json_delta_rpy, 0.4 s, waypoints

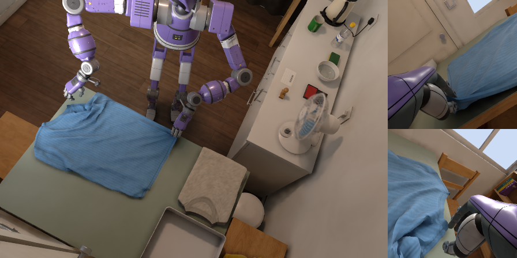R 403 -490 879, 2 -2 -100, 56 -83 3, 27, tips 15 28 124, 21 69 125, 4 71 125, -12 70 122. L 526 50 837, 31 -13 -94, -87 35 -34, 0, tips 15 -47 121, 22 -58 126, 4 -55 125, -12 -50 121. Base. Camera 1197 -66 2426, -40 13 -91, -6 98 16

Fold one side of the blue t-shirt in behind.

{"right": {"position": {"x": 21.6, "y": 5.7, "z": -30.0}, "rotation": {"roll": 0.6, "pitch": 0.3, "yaw": -13.9}, "grip": 0.16, "thumb": {"thumb_x": 0.1, "thumb_y": 4.5, "thumb_z": -1.1}, "index": {"index_x": 0.0, "index_y": -3.7, "index_z": -0.7}, "middle": {"middle_x": 0.0, "middle_y": -4.0, "middle_z": -0.5}, "ring": {"ring_x": 0.0, "ring_y": -2.4, "ring_z": 0.0}}, "left": {"position": {"x": 0.1, "y": 0.5, "z": 0.2}, "thumb": {"thumb_x": 3.9, "thumb_y": -24.3, "thumb_z": -13.4}, "index": {"index_x": -2.5, "index_y": 23.4, "index_z": -10.4}, "middle": {"middle_x": 0.5, "middle_y": 9.6, "middle_z": -5.0}, "ring": {"ring_x": 0.0, "ring_y": 0.1, "ring_z": 0.0}}, "base": {"forward": 0.1, "left": 0.1, "turn_left": 0.0}}
